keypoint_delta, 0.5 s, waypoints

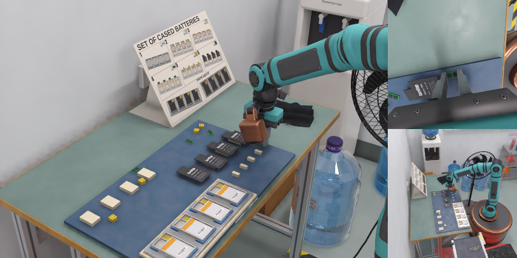R 212 837 1274, 0 100 0, 84 0 -55, 22. Camera 863, 0 53 85, 100 0 0

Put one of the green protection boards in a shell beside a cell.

R472462450511500508486500494
